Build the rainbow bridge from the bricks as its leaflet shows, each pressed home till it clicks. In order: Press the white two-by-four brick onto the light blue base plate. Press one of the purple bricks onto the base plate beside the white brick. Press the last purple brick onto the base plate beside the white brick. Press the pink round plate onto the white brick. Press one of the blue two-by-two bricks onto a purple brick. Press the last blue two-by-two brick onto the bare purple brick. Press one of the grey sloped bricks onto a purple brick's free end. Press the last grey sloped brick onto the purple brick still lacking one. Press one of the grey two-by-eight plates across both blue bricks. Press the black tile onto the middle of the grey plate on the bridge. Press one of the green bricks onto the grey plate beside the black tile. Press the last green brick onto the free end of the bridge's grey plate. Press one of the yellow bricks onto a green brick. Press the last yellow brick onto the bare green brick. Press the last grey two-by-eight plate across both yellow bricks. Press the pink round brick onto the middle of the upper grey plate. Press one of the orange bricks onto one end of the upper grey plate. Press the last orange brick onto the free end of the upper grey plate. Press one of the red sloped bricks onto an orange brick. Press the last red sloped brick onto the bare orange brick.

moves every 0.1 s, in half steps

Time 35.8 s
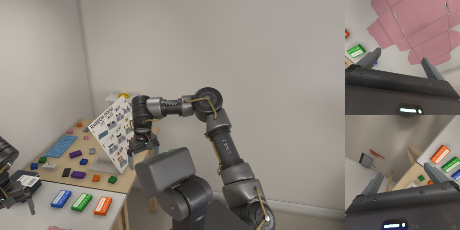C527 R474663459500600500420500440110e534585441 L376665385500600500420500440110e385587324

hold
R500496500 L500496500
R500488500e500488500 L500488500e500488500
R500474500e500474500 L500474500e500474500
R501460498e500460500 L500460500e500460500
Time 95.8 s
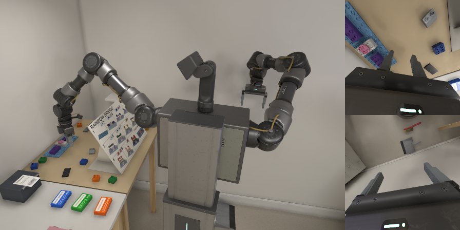C527 R624649580500600500405500530110e645571521 L362691534499600501564501423045e409579544

L565504443499442498500
L566506445499442498500
L564510445499442498500
L562512446500444500500
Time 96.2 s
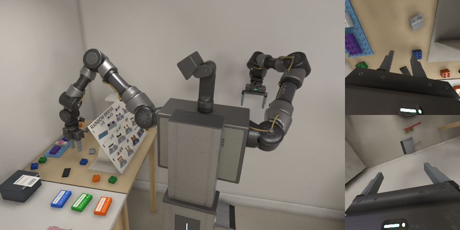C527 R624649580500600500405500530110e645571521 L375692523500600501589500454045e411574542

L556516451500450500500
L546518459500456500500e493506494
L532522472499466498500
L519522483499476498500
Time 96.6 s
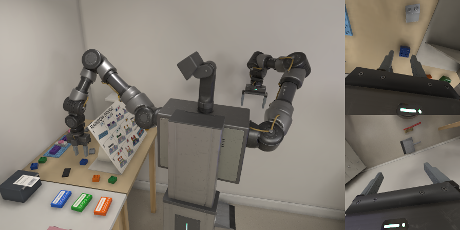C527 R624649580500600500405500530110e645571521 L383696516500600500598500481045e410574540

L510516492
L503506497500496500500
hold
hold
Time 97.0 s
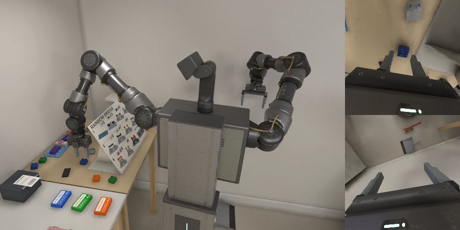C527 R624649580500600500405500530110e645571521 L384697515500600500599500484045e409575540

hold
L500516500
L502532499
L502542499
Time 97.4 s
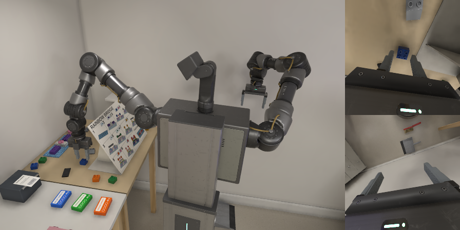C527 R624649580500600500405500530110e645571521 L384701515500600500599500484045e407577539

L502538499500498500500
L501528497
L502518499
hold
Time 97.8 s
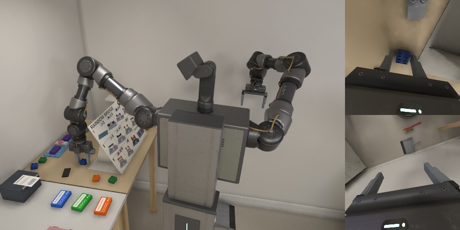C527 R624649580500600500405500530110e645571521 L384707515500600500599500485045e404582539

hold
hold
L500500500500500500460
L500500500500500500460
L500500500500500500460
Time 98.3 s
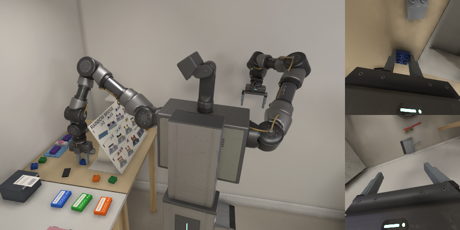C527 R624649580500600500405500530110e645571521 L384707515500600500599500485031e403582539

hold
L502488499
L501466497
L488448507
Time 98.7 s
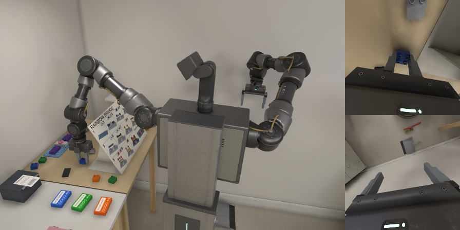C527 R624649580500600500405500530110e645571521 L384704515500600500599500485031e405580539

L465440521
L435448537
L411464552e505496502
L395480561e489514500
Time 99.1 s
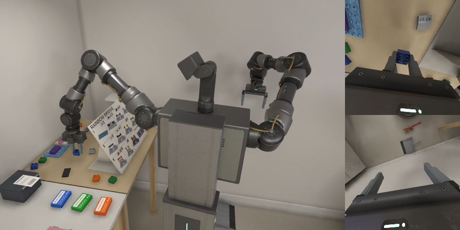C527 R625649580500600500405500530110e645571521 L373694521500600500599500485031e409575539

L390486565e476526495
L390490565
L390492565
L398496562
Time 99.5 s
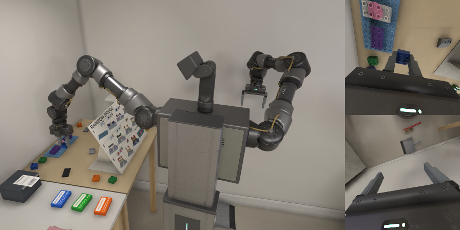C527 R624649580500600500405500530110e645571521 L352692534500600500599499485031e403581537

L407502553
L427512543
L451520529
L474520515
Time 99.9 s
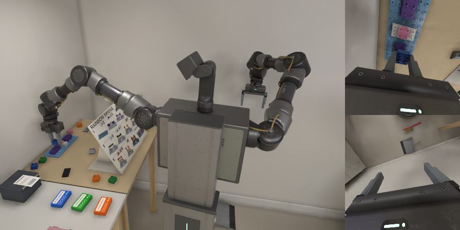C527 R624649580500600500405500530110e645571521 L337694543500600500599500485031e396591534

L490512506
L498504501500500500500
L500498500
hold
L500500500
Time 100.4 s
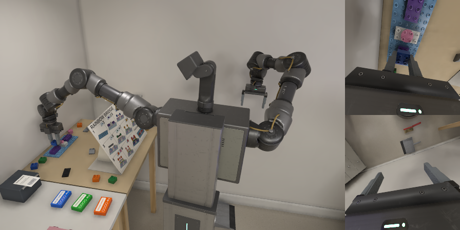C527 R624649580500600500405500530110e645571521 L335695544500600500599500485031e395594533

L502504499
L502510499
L502514499
L500518500
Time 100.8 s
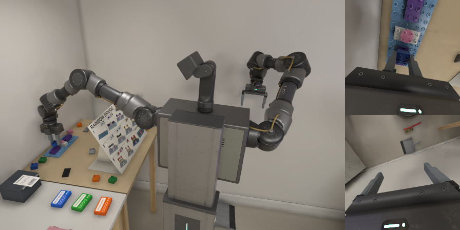C527 R624649580500600500405500530110e645571521 L336697544500600500599500485031e395595534

L498516501
L498512501
hold
L501502497
